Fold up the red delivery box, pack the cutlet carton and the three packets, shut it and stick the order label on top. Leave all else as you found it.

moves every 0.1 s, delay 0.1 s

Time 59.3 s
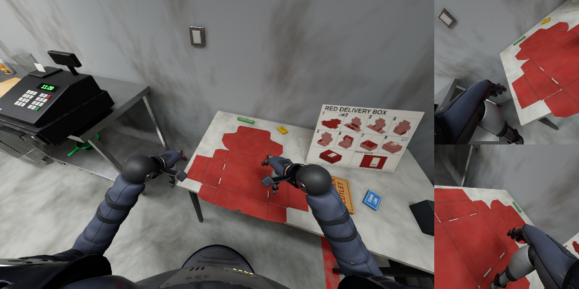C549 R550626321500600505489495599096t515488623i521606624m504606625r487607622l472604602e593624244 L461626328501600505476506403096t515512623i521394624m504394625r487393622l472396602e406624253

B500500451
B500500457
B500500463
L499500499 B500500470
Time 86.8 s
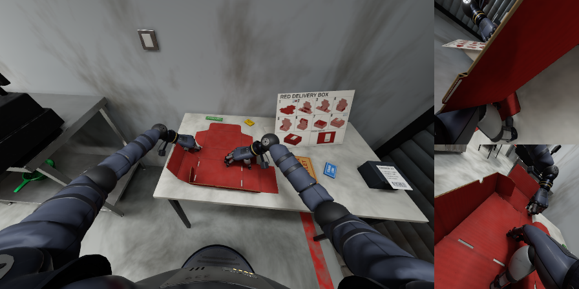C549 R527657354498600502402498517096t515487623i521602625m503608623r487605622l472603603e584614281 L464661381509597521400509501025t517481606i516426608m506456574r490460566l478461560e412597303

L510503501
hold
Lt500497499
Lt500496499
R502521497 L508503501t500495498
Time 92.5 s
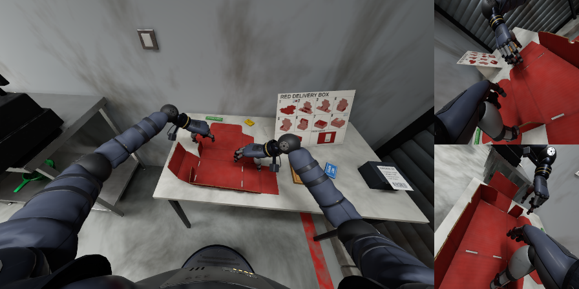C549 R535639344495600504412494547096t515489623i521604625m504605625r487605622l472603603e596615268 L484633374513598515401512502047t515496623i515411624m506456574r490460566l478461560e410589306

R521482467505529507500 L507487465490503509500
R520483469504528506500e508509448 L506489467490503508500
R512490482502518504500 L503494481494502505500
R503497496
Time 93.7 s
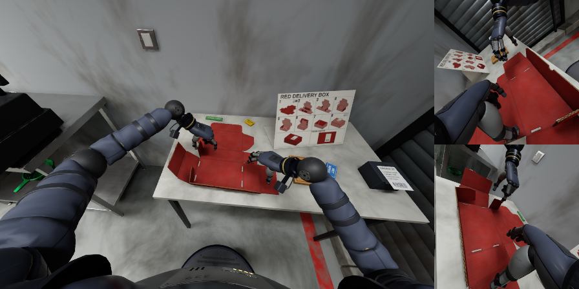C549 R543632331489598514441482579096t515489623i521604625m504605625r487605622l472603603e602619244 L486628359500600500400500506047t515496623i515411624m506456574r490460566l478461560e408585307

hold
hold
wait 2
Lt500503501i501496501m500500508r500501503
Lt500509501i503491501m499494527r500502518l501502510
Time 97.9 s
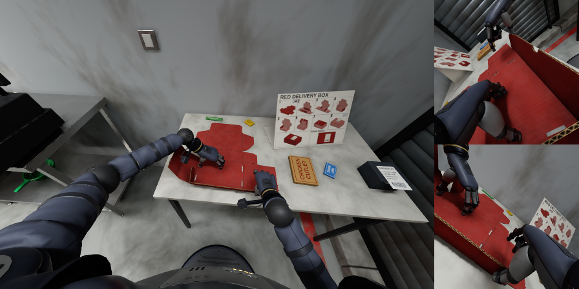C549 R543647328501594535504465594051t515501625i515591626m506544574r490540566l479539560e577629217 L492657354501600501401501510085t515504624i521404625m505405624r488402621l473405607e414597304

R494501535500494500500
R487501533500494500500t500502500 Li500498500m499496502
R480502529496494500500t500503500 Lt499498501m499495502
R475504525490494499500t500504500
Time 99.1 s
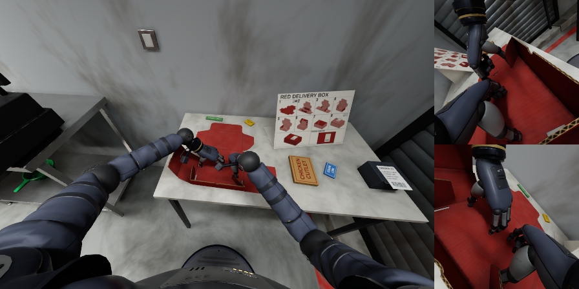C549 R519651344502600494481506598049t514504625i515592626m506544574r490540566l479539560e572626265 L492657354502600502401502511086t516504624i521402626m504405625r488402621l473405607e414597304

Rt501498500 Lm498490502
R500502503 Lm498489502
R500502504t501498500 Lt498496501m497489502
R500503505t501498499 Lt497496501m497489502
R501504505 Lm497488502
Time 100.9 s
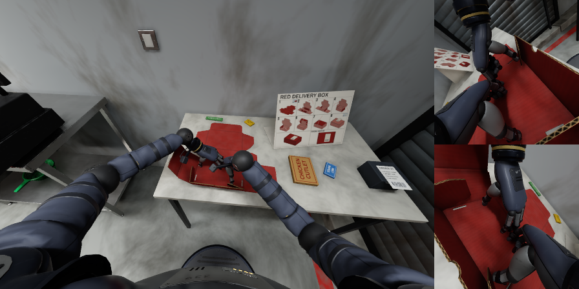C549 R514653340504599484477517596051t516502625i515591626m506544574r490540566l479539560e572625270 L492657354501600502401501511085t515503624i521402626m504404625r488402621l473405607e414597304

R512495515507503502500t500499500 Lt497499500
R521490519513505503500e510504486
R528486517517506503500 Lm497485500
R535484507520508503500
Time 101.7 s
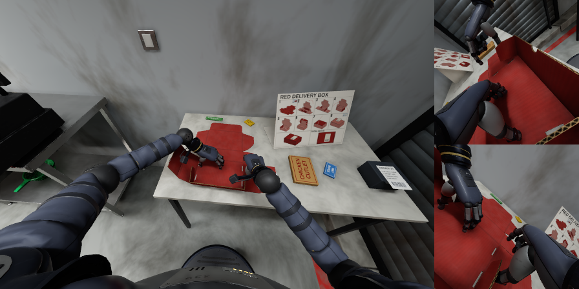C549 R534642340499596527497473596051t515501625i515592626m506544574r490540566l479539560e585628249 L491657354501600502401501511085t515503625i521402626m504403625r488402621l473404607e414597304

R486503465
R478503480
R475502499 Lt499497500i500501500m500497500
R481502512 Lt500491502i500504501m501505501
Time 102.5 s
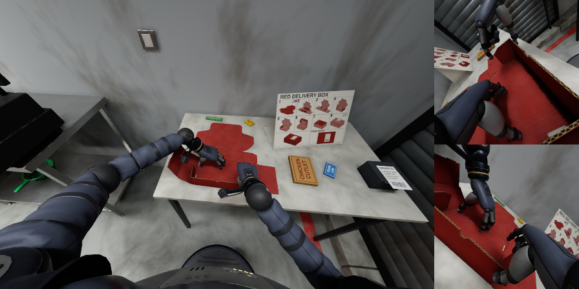C549 R524642331499596528497472596052t515501625i515592626m506544574r490540566l479539560e578631240 L492657354501600501401501511087t516503625i521404626m503397624r488402621l473404607e414597304

R525502496t500502500e525492490 Lt500482501i499509501m501508501
R534503498499496500500t499500500i499495495e539486491 L496520499t500488501i500506501
R533503508497486499500t499499500i500489486e551476504 Lt500494501i500504501m501505501
R531502516495478499500i501488483 Lt500497500i500502500
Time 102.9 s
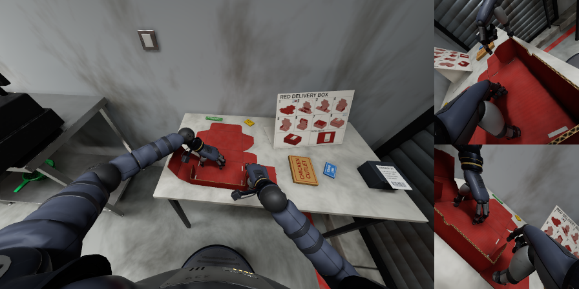C549 R535642330498596527492473596049t515501625i515587623m506544574r490540566l479539560e589627237 L492657354500600501401500511080t515498625i521405626m503400624r488402621l473404606e414597305

R531502520495476499500i502491488 Lt500499500
R530502520495477499500t500510500i500499502m500500499r500500499 Lt500501500i499500500m500503501
R530502518495477498500t500502500i499502501m501500500r499500500 Lt500501500
R528504516497477497500t501504497i500498497 Lt500502500i499499500
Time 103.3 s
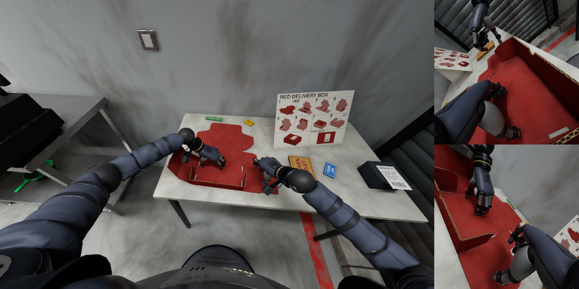C549 R548643336493598518458480588041t515505625i516578612m506544574r490540566l479539560e612611245 L492657354500600501401500511081t515499625i521405626m504401625r488402621l473404606e414597305

R525509514500477496500t501507490i500499495
R523514511502477495500t501512483i501498498m499500500 Lt500503500
R522515510503477494500t500511485i500499500m499500500 Li500498500
R521515510503477494500t499509498i501492498m500500499r500500499l501500499
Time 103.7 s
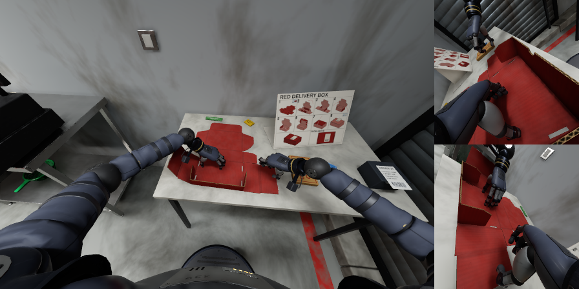C549 R560647341494598517429484568029t516515612i516576608m506544574r490540566l478539560e623596252 L492657354500600501401500511081t515499625i521405626m503401625r488402621l473403606e414597305

R521515510503477494500t499495503i500499500m501500500r501500500l501500500
R521515510504477493500t500500498i500500499m500500501 Lt500504499
R520515510504477493500t501506494i501495498m500500499r500500499l500500499
R515517508503481495500t500499496i500501500m499500500r499500500l500499500
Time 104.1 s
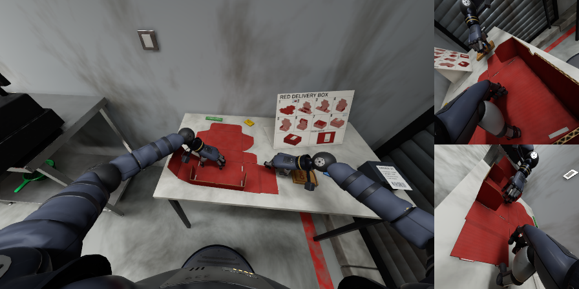C549 R569653344497598521409489539026t516517610i517573607m506544574r490540566l479539559e624593256 L492657354500600501401500511081t515499625i521406626m504401625r488402621l473403606e414597305

R505521505501490498500t500500498
R498521503r500500501l500500501
R495516503
R495509503
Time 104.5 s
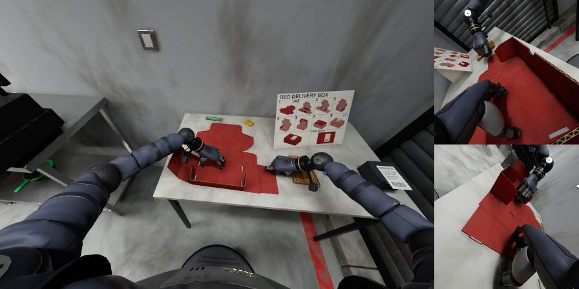C549 R571660345497597523404491526025t516519606i517574607m506544574r490540566l479539560e621596259 L492657354500600501401500511081t516499625i521406626m504401625r488402621l473403606e414597305

R493504503
R491502504
R489502504
R490502504
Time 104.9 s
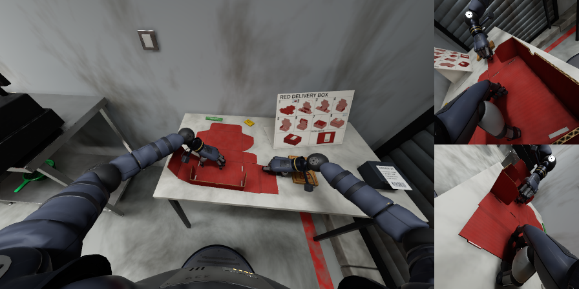C549 R568661346497597523404491526025t516519606i517574607m506544574r490540566l479539560e619598260 L492657354500600501401500511081t516499625i521406626m504401625r488402621l473403606e414597305

R492502503
hold
Rt501503499
hold
Rt501504499
R494503502
R494503501t502505499
hold
R494502501t503505498
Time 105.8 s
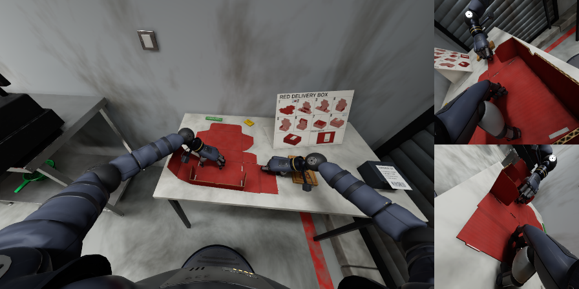C549 R567661346498597523404491527027t516517607i517574607m506544574r490540566l479539560e618598261 L492657354501600501401500511081t515500625i521406626m504401625r488402621l473403606e414597305

R493500501t503506498
R492498502
R492495502500499503500t503506497
R491491502501500506500
R490487502501500508500t502507496
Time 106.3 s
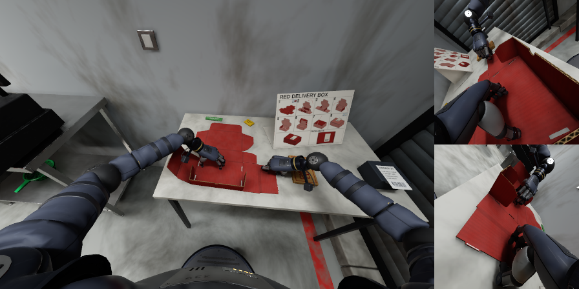C549 R567659346495597524404489526027t517517608i517574607m506544574r490540566l479539560e619597260 L492657354501600501401501511081t516500625i522406626m504402625r488402621l473403606e414597304

R487483502502500510500
R484481503502500511500t502507496
R480481504502500512500
R475482504503500514500
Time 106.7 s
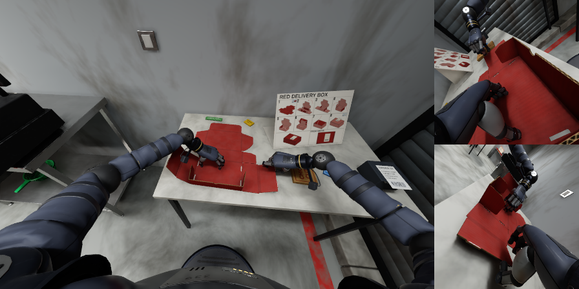C549 R564650347482595527407475525024t517520606i517574607m506544574r490540566l479539560e620597258 L491657354501600501401501511081t515502624i521408626m504403625r488402621l473403606e413597305

R471486504503499515500 Lt500501500
R469492505502499514500
R470498506502500512500t503499501
R471504506502500509500t503496502
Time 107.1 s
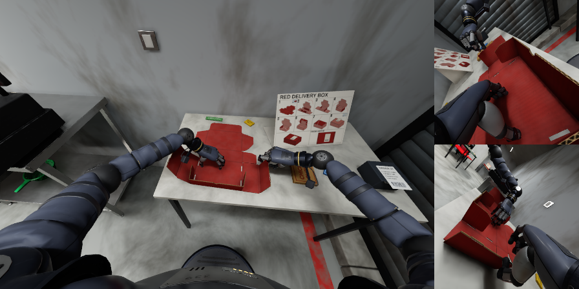C549 R554641348464588532413456523017t517527602i517574607m506544574r490540566l479539560e618600257 L492657354501600501401501511081t515501625i521407626m503402625r488402621l473403606e414597305

R476508505t502494503
R484506505500501500500t501494503
R492508503494496496500t498499502i501493500
R500513499482488492500i501495500
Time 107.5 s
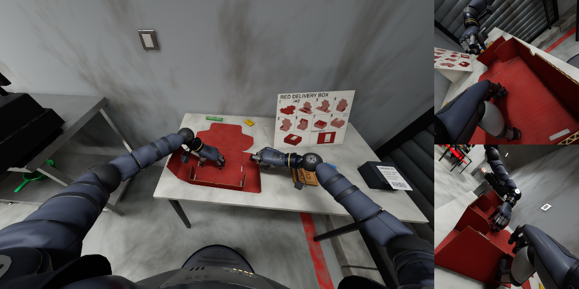C549 R545643348461586532415453523023t519520605i517574607m506544574r490540566l479539560e614605258 L492657354501600501401501511081t515501625i522407626m504402625r488402621l473403606e414597304

R505513499478486488500t498505500i500498499m501500499r500500499l500500499
R509506500486493484500m501500498r500500498l500500498
R510502500494498484500t500506499i500499499m500500497r500500497l501500497
R508500501497500488500i500498500e506486509
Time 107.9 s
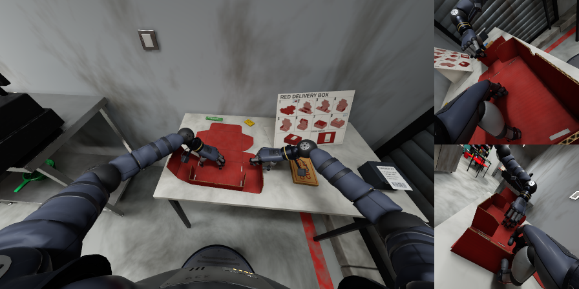C549 R549647346476597506405476519018t517524606i517570606m507544573r490540565l478539559e613600270 L492657354501600501401501511081t515501625i522407626m504402625r488402621l473403606e414597304

R505501502498500492500t500504500i500497500m500500497r500501498l500501498
R502501503499500496500t501504500i501497500r500501498
Rt501505499i501496499m500500498l500501499
Rt501505499i501496499r500501498l501500499
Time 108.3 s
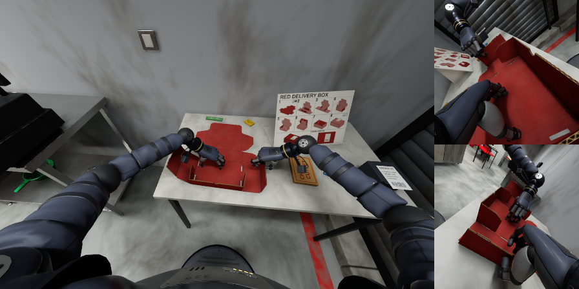C549 R551647345487599503403486519013t517528606i518567606m506544569r490541562l478540556e615595272 L492657354501600501401501511081t515501625i522407626m504402625r488402621l473403606e414597304

R500502503t500506498i500496499m500500499
Rt501507498i500496499m500500499l500500499
Rt501508498i500496499m500500498r500500499l500500499
Rt501509497i501495499
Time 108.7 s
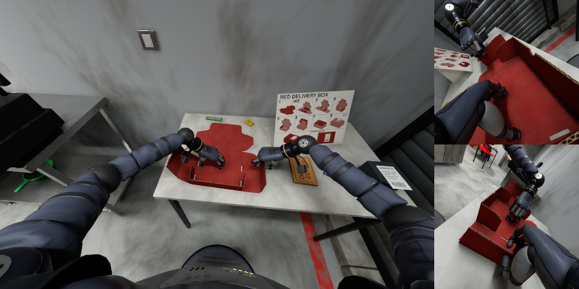C549 R551647345487599503403486519008t517530605i518562605m506544569r490541561l479540555e615595272 L492657354501600501401501511081t515501625i522407626m504402625r488402621l473403606e414597304

Rt501510497i501495499r500500499l500500499
Rt501511496i501496499m500500498r500501499
Rt501511495i500497499r500501499l500501499
Rt501512495r500501499
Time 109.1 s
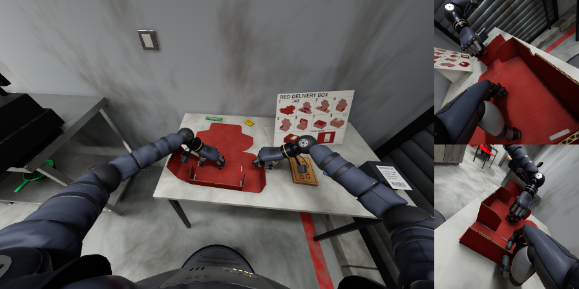C549 R551647345487599503403486519005t517531606i519556604m506546569r490542559l478540554e615595273 L492657354501600501401501511081t515501625i522407626m504402625r488402621l473403606e414597304

Ri500498500m500500498r500500499l500501499
Rt501512494i500498499r500500499
Ri500498499r499500499l501500499
Rt501512493i500498499m500500498r499501499
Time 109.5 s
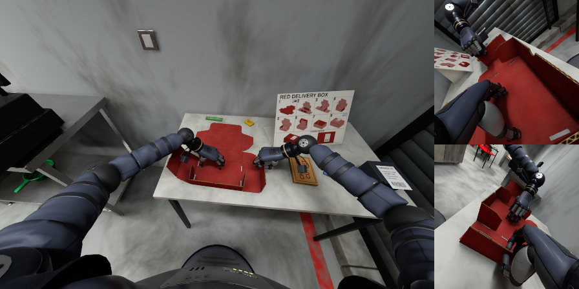C549 R552647345487599503403487519003t517533606i519555603m506547570r490542558l478541553e615595273 L492657354501600501401501511081t515501625i522407626m504402625r488402621l473403606e414597304

Rt501513493i500498499r500501498l500500499
Rt502513492
Ri501498499m500499498l500500499
Rm500499498
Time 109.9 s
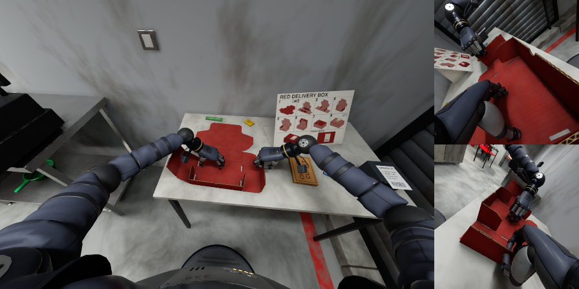C549 R552647345487599503403487519002t518534606i520553602m506549570r490543557l478541552e615595273 L492657354501600501401501511081t515501625i522407626m504402625r488402621l473403606e414597304

Ri500499500m500499498
Rm500499498
hold
hold
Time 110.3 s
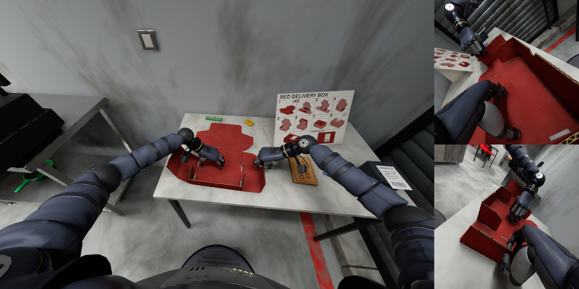C549 R552647345487599503403487519001t518535606i520552602m506550569r490543556l478541551e615595272 L492657354501600501401501511081t515501625i522407626m504402625r488402621l473403606e414597304

Rm500499499
hold
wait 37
R497501504
R497495504
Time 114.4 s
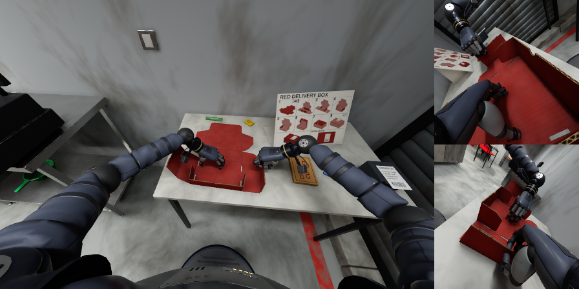C549 R551647345487599504403487519001t518535606i520552602m506551569r490543556l478541551e615595272 L492657354501600501401501511081t515501625i522407626m504402625r488402621l473403606e414597304

R496488504
R494481505
R491475505t502513493i501497500
R484472506t502517492i501494499
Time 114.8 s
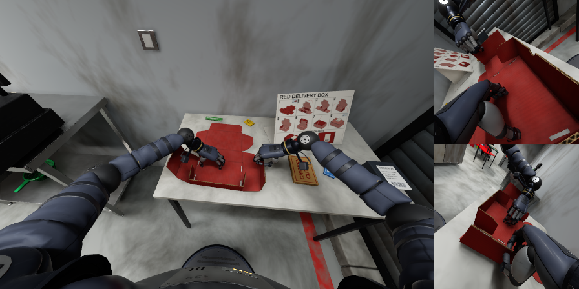C549 R550640346487599504403487519001t518536605i520552602m506551569r490543556l478541551e615594273 L492657354501600501401501511081t515501625i522407626m504402625r488402621l473403606e414597304

R478474507
R472478508t502517491i501494497
R468483508t502517490
R468489508i501493496
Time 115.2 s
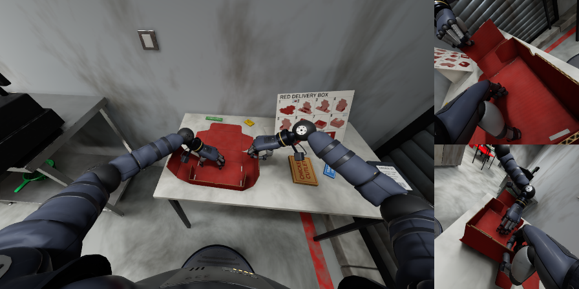C549 R541629347487599503403487519000t518536607i520551604m506550570r490543556l478541551e614591278 L492657354501600501401501511081t515501625i522407626m504402625r488402621l473403606e414597304

R472494508
R483497506
R495499504t501513492i500495496m500499499
R508500502t500505498i499498499
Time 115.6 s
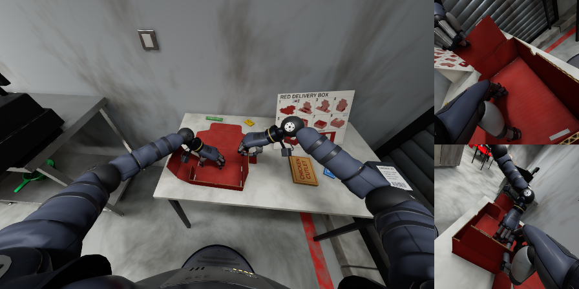C549 R531627348487599503403487519000t518536607i521551605m506551570r490543556l478541551e608592283 L492657354501600501401501511081t515501625i522407626m504402625r488402621l473403606e414597304

R519502501t500499500i500501500m500499500
R527506504499501496500t500498500i500502500m500500501
R531511510497500491500t500497499i500504500m500501500
R529514519497500489500t500497499i500505500m500501500
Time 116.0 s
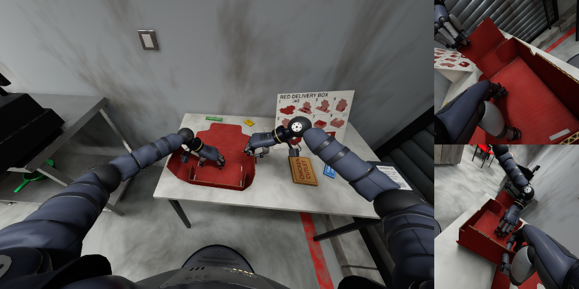C549 R540628349491600503402491519002t518534608i520552605m506550570r490543556l478541551e611591281 L492657354501600501401501511081t515501625i521407626m504402625r488402621l473403606e414597305

R524515526497500489500t500492500i499512501m500498500r500499502l500499501 L496518499
R518512533497500490500t499486500i498518502m500495503r500497504l501498505e485490523 L494504498
R512511537500501492500t499489500i497516502m500495503r500498506e482491524 L497490496
R505519532511503493500t499492501m500496503l500499503 L518485489t500503500i500497500m501501501r500498500l499497499
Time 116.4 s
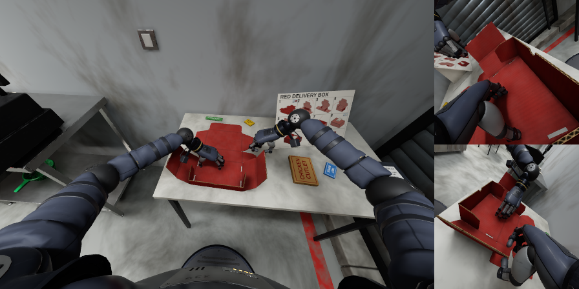C549 R550633359506600499402506520019t517523607i519568606m506547572r490541559l478540554e608587287 L491656352500600500401499511084t515502625i521404626m503401625r488402621l473403606e413597303

R499530520520505494500t499498500l500500502 L536487482t500506500i500494500m500496500r500495500l499495498
R498534508516504499500m500498501r500500502l500500502 L529496485t500507499i500494499m500493499r500493500l500494497
R499534502508501504500t500500499r500500502 L512504494t500505499i500495499m500495500l500496498
R499534501504500507500r500500502l501500502 L501512501m500497500
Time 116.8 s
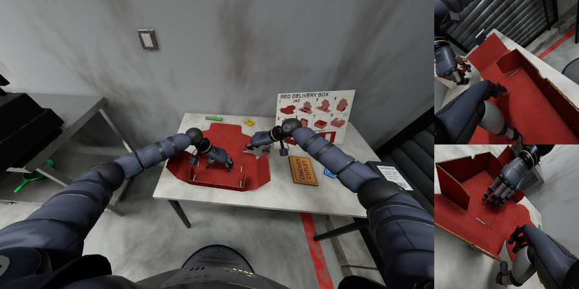C549 R551645368511598518404506526025t516519607i517574607m506544574r490540563l478539557e605591287 L501652347498600501401498511096t515509624i521398625m504397625r488396622l472398604e416597305

R499532500503500508500i499501501r500500502 L498516501
R501526499502500508500 L499518500
R502521498502500507500l500500501 L500520499
R501516500 L498520498
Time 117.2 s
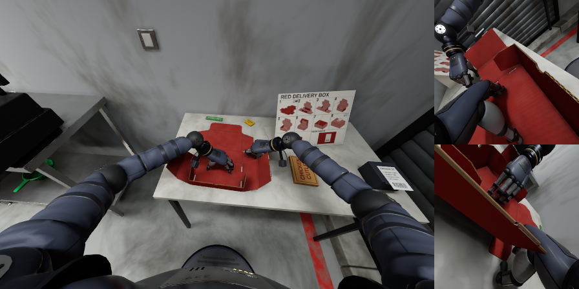C549 R551658368499598522404494526025t517519607i516574608m506543574r490540565l479539559e603599283 L502657348501600501401500511096t515510624i521396625m505397624r488395622l472397603e418599304

R498511502
R495506504 Lm500497502
R493504503 L497518499m499496503
R490502503 Lt501498501
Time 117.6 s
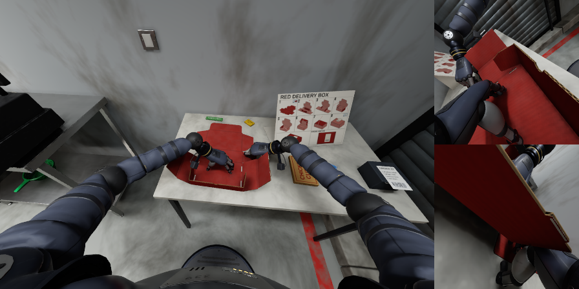C549 R549661369498597523404492526025t517519607i516574608m506543574r490540566l479539560e601601282 L503658348502600502401502511096t515512623i521396625m505398623r488395622l472397603e418600304

R488502504 Lm499495503
R491502504
R493503503500500501500t500502499 Lm499494503
Lt501497501m498493502
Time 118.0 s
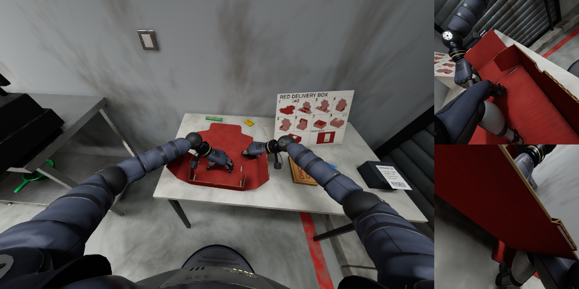C549 R546661370498597522404492526028t517517607i516575608m506543574r490540566l479539560e599601284 L502657349503600502401503511096t515512623i521396625m505399625r488395622l472397603e418600304

Rt500504498 Lm498492502
R494503503t500505498 L497519499498500506500t501496501m498491502
R492501503
R490499504t500506498 Lm498490501
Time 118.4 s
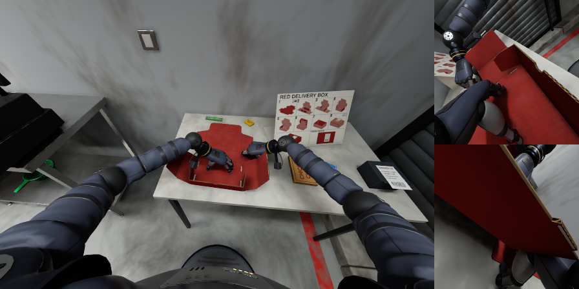C549 R546661370498597523404492526028t517516607i516575608m506543574r490540566l479539560e599601284 L502657349503600502401503511096t515511623i521396625m505398626r488395622l472397603e418600304

R489497504501500503500t500506497 Lm497490501
R490494503501500505500t500507496
R490490502502500507500t501508496 L499519498t500496501m497489500
R489487502502500509500t502508495 Lt499496501
